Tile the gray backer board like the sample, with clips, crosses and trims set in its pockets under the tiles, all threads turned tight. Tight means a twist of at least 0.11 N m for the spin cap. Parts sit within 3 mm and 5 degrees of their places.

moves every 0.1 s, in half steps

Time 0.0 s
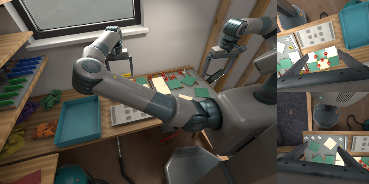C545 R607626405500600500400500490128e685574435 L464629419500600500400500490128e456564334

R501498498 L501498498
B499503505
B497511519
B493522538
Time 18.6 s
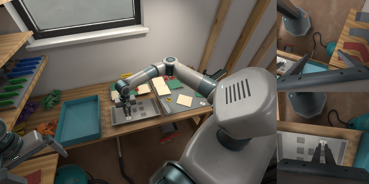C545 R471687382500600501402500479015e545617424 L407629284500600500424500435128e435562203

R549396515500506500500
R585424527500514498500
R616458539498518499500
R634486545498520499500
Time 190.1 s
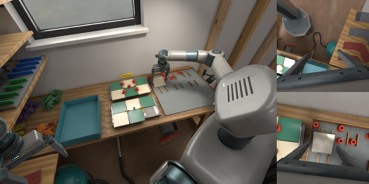C545 R536689478495598519597500523118e620619439 L408629284500600500424500435128e435561203

R501544506
R500544508
R500540508
R499536506
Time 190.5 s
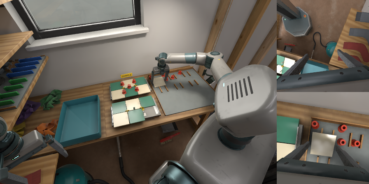C545 R536696479495598519597500523118e619622439 L408629284500600500424500435128e435561203

R499524504
hold
hold
R501500498500502500460
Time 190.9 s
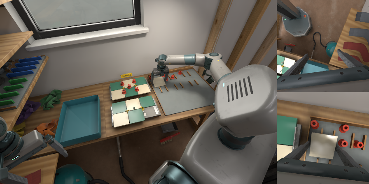C545 R536700480495598519597500523118e619623439 L408629284500600500424500435128e435561203

R501498498500502500460
R501498498500500500460
R502498500500500500490
R502498500500500500490
R502498500500500500490
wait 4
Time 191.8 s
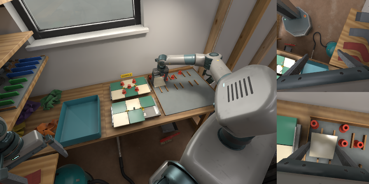C545 R536700480495598519597500523107e619623439 L408629284500600500424500435128e435561203

R503470493e499480502
R505440486
R505400476500498500500
R504376464500494498500
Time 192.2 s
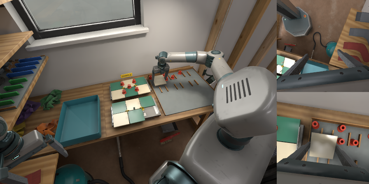C545 R536690478495598519597500523107e620620439 L408629284500600500424500435128e435562203

R496388441499482494500
R487416419498470490500
R480454404497458486500
R474478399497452486500
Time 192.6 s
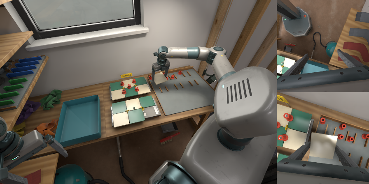C545 R535678468497598518593496536107e620613439 L408629284500600500424500435128e435562203

R474492397494450485500
R474496397494450485500
R474496397495452487500
R476496399493452487500e456488504
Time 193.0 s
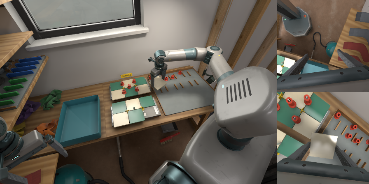C545 R529677449501599515577490563107e615612440 L408629284500600500424500435128e435562203

R474496399493450487500
R476496399493450487500
R476498397493450487500
R474496399491452488500
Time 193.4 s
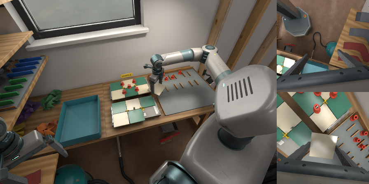C545 R525677433504599512556487582107e607611440 L408629284500600500424500435128e435561203

R474496399491452488500
R474496399491450488500
R474496397491450490500
R474496399489450490500
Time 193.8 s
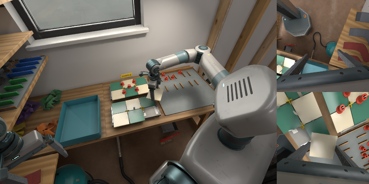C545 R521677417508599509530489595107e596610440 L408629284500600500424500435128e435561203

R476496399489450490500e426496493
R476496399489450490500e419494488
R476496399489450490500e421496488
R474498399488452491500e421500486
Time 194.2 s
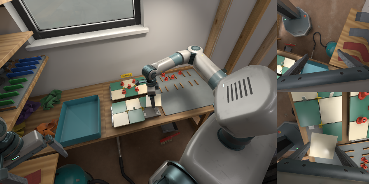C545 R516677401512599507502493600107e584610439 L408629284500600500424500435128e435561203

R475500403488454493500
R477508411488458493500
R487522435493468496500
R493532461495482497500
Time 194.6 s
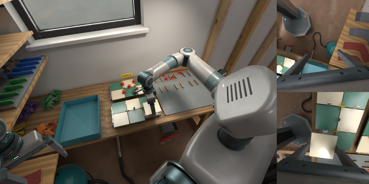C545 R513679388515599504480499598107e572611436 L407629284500600500424500435128e435561203

R498528484
R501518496498498500500
R502504500
hold
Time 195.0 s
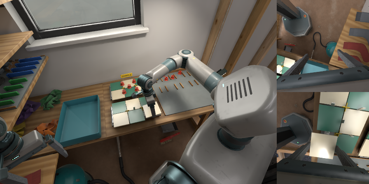C545 R512682386514599503478500598107e570614436 L408629284500600500424500435128e435561203

hold
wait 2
R504498501
hold
R504498501
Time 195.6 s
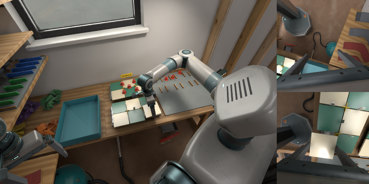C545 R513682387514599503478500598107e570614436 L407629284500600500424500435128e435561203

hold
hold
R502514500
R500532500500498500500
R500546500
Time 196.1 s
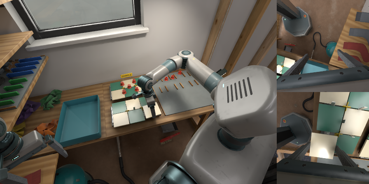C545 R512685387515599503478500598107e570615436 L408629284500600500424500435128e435561203

R502550500
R502544500
R501536498
R500522498
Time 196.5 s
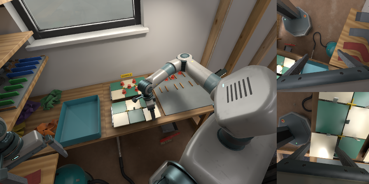C545 R512692387515599503477500597107e570620435 L407629284500600500424500435128e435561203

R498510499
R498506499498500509500
R500508498496500519500
R502510500495500524500
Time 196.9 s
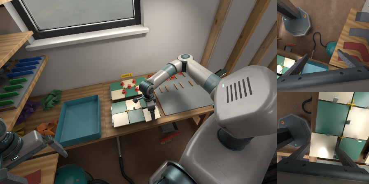C545 R512694386509600502478500597107e572622436 L407629284500600500424500435128e435561203

R502508500495500524500
R506504501495500515500
R508502500
hold
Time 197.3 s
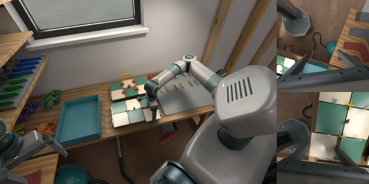C545 R512695387500600500478500597107e579624438 L407629284500600500424500435128e435561203

R504502499
R504500499
hold
hold
R504500499500500500510
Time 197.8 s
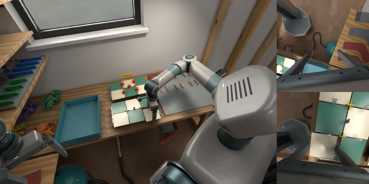C545 R512695387500600500477500597107e580625438 L407629284500600500424500435128e435561203

R504500499500500500504
R502498500504500501500
R500494500509500504500
R500490500515500505500
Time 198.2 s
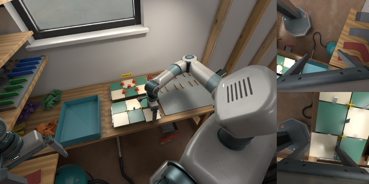C545 R512695387500600502478498597111e579624438 L408629284500600500424500435128e435561203

R502488500515500505500
R501488504513502503500
R498492517
R495496524504500501500e502486501
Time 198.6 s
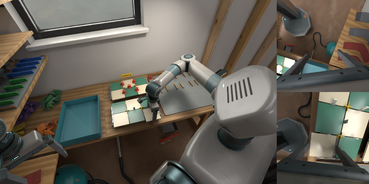C545 R512694387498600509478491597111e577623437 L407629284500600500424500435128e435561203

R495498524e507490503
R496498517
hold
R502494501
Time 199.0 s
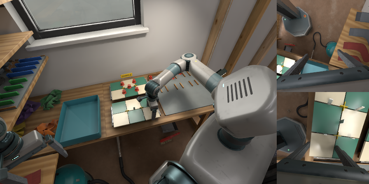C545 R511694390498599510478490597112e578621437 L408629284500600500424500435128e435561203

R503484497
R505466495
R505446495
R503438495
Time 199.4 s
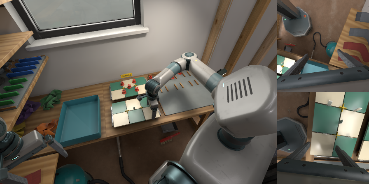C545 R511690390498599510478490597111e578619438 L407629284500600500424500435128e435561203

R501440498
R502454500
hold
hold
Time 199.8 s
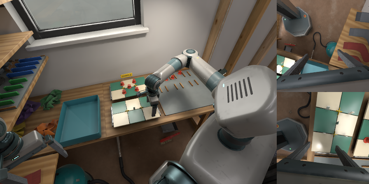C545 R511682390498599510478490597111e578614438 L407629284500600500424500435128e435561203

hold
hold
R505472505500498500500
R510450516500494500500
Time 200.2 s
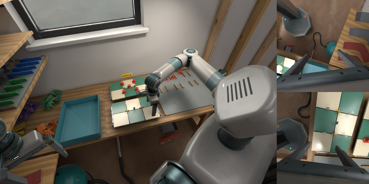C545 R511680390498599510477490597111e578613438 L407629284500600500424500435128e435561203

R524442548500482498500
R540456583497470497460
R553478611497460495460e610490515
R558492626497456497460
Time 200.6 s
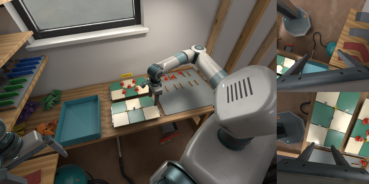C545 R517673403498600508462492592071e589610440 L408629284500600500424500435128e435561203

R559502630497454497463
R561506629499452496500
R561508629499452496500
R562508631499452496500
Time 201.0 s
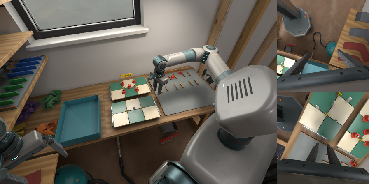C545 R526674424498600506439494579036e608611440 L408629284500600500424500435128e435561203

R562508631499452496500
R562508631499452496500e570506492
R559508630499450496500e557502491 Le499494504
R559506630499450496500e548502493
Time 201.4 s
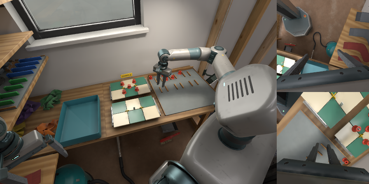C545 R536676445499600504420497560036e620612439 L408629284500600500424500435128e435561203

R559508630497450497500e536504494 Le499500506
R560506632498452499500e528506496
R560508632498452499500e518504496 Le499498504
R559506630500452498500
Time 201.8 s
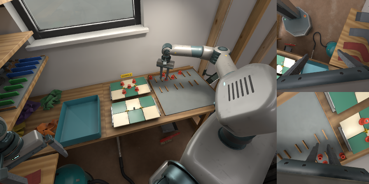C545 R545677466499600501407499537036e626613438 L408629284500600500424500435128e435561203

R559508630500452498500
R558512626500452498500
R550532609500458498500
R539552587500466500500
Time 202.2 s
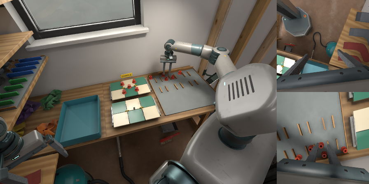C545 R554680486500600500401500512036e625614438 L408629284500600500424500435128e435561203

R525562554500478500500
R513558528
R504538509
hold
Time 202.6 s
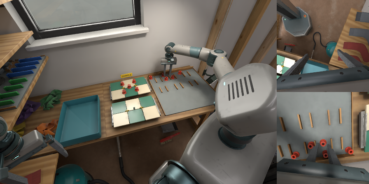C545 R556689491500600499400500505036e623618439 L408629284500600500424500435128e435561203

hold
R501500498502500500500
hold
hold
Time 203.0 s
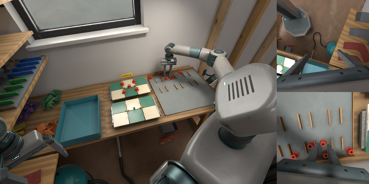C545 R556690491500600500400500505036e623618439 L408629284500600500424500435128e435561203

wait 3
R500496498
hold
hold
R499512496e492516502 Le503506505
R497528497
R498540499
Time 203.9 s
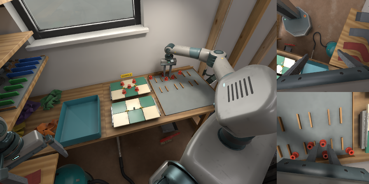C545 R556691491500600500400500505036e623620439 L408629284500600500424500435128e435561203

R498540500
R500536500
R501532498
R501520498
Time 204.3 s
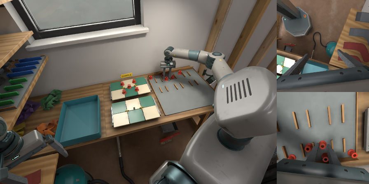C545 R555697491500600500400500505036e622623439 L408629284500600500424500435128e435561203

hold
hold
R501500498500500500464
hold
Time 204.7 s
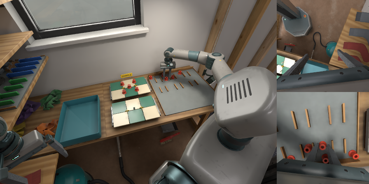C545 R555699491500600500400500505027e622623439 L408629284500600500424500435128e435561203

hold
hold
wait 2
R502472500
R502442500
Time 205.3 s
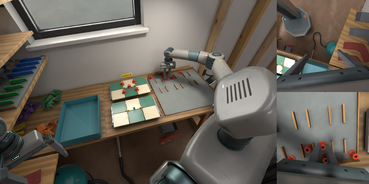C545 R555698491500600500400500505026e622623439 L408629284500600500424500435128e435561203

R500402498
R496380491500496500500
R479380470500486500500
R458398444500476500500
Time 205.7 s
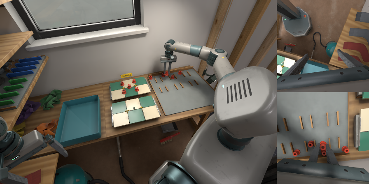C545 R555682490500600500400500503026e623617439 L408629284500600500424500435128e435561203

R438434418500464500500
R426464402500458498500
R417488392498452499500
R414496389498452500500e460492505
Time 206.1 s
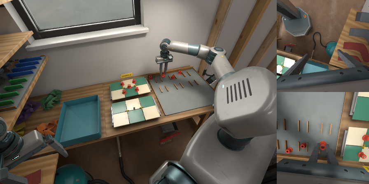C545 R542674474500600501402501478026e620614439 L408629284500600500424500435128e435561204

R414498389498450500500e454498507
R416498388498452500500e448496506 Le497498505
R416498388498450500500
R416500386498450500500
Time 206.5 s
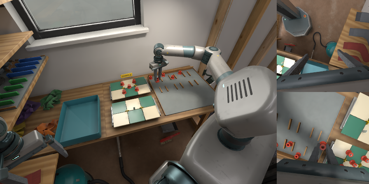C545 R528674456500600500412500453026e612613440 L408629284500600500424500435128e435561203

R414498389500450500500
R414498389500452500500
R416498388500452500500
R416498388498452500500
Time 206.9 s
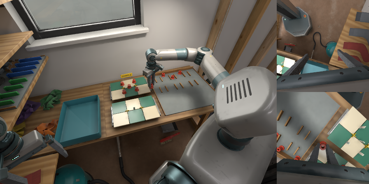C545 R515674441501600501426501433026e600613441 L408629284500600500424500435128e435561203

R416498388499450502500e404496492
R414498389499450502500
R414498389499450502500
R416498388500452500500
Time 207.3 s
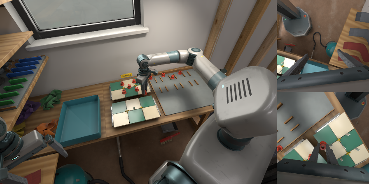C545 R500674421500600500450500413026e585613439 L408629284500600500424500435128e435561203

R416498388500452500500
R417500390500452500500
R422506397498454500500
R431516407498458500500
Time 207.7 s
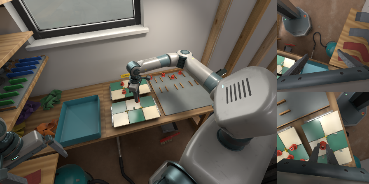C545 R486675403501600500474500403026e567613434 L407629284500600500424500435128e435561203

R452528435499472502500
R473536463500484502500
R491528486
hold
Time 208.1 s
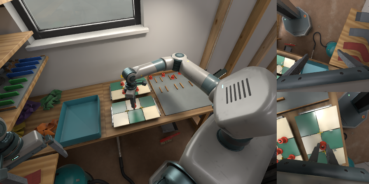C545 R481680397500600500484500401026e559616431 L407629284500600500424500435128e435561204

hold
R502500500
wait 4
R504498501
hold
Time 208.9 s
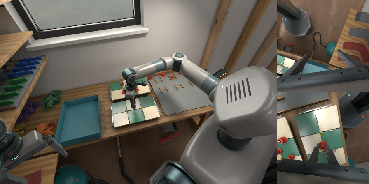C545 R481680397500600500484500401026e559617431 L407629284500600500424500435128e435561203

R504498501
R504498501
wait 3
R502504501
R502512501
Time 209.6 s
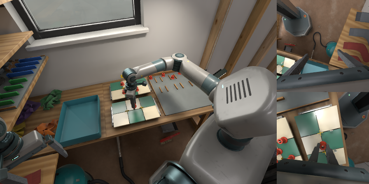C545 R481680397500600500484500401026e559617431 L407629284500600500424500435128e435561203

R502526501
R502536501
R502532500
R504524499500500500510
